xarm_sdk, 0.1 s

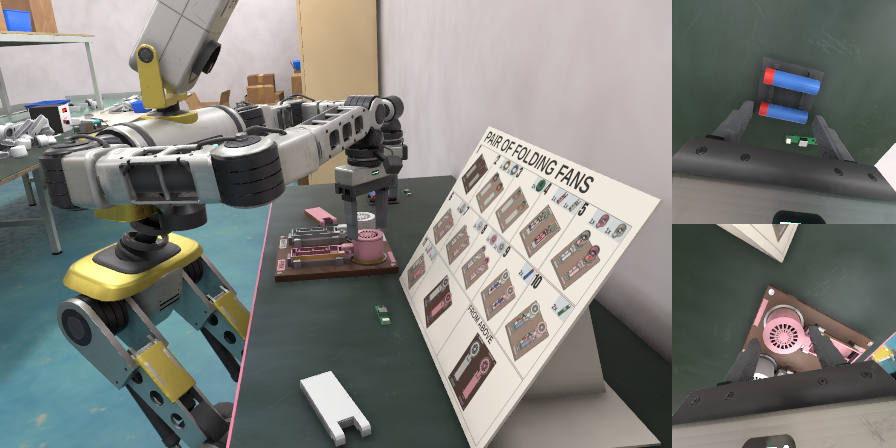R 394 92 829, 0 0 -100, -35 -94 0, 68. L 287 510 782, 0 0 -100, -49 87 0, 82. Base. Camera 749 -743 1155, -42 84 -33, 90 43 -5
right.set_servo_cartesian([393.7, 92.3, 829.1, -180.0, 0.1, -20.7])
right.set_gripper_position(525)
left.set_servo_cartesian([286.7, 509.5, 782.3, 179.8, 0.0, -150.4])
left.set_gripper_position(634)
base.move(0.0, 0.0, 0.0)

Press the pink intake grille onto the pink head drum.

right.set_servo_cartesian([393.7, 92.3, 834.1, -180.0, 0.2, -20.7])
left.set_servo_cartesian([286.7, 509.5, 782.2, 179.8, 0.0, -150.4])
base.move(0.1, 0.1, 0.0)
